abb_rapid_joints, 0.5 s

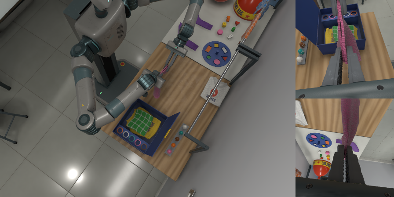R joints 104 48 -87 121 -64 59 -18, 501 -63 422, 1 62 -79, -100 1 0, 5. L joints 95 47 -91 123 110 -43 -20, 504 13 371, 0 -76 -65, -100 0 0, 11. Torso joints 770. Base. Camera 709 -545 1586, -15 26 -95, 84 55 1
T_ROB_R: MoveAbsJ [104.1,47.8,-87.5,120.8,-64.3,59.4,-18.1], vmax, fine, tool0;
T_ROB_R: g_MoveTo 5.0;
T_ROB_L: MoveAbsJ [95.4,46.6,-90.6,122.9,109.6,-43.1,-20.0], vmax, fine, tool0;
T_ROB_L: g_MoveTo 11.1;
Set_torso [769.6];
Set_base [0.0,0.0,0.0];

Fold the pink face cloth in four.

T_ROB_R: MoveAbsJ [104.1,47.8,-87.5,120.7,-64.1,59.5,-18.2], vmax, fine, tool0;
T_ROB_R: g_MoveTo 0.0;
T_ROB_L: g_MoveTo 11.0;
Set_base [0.1,0.1,0.0];
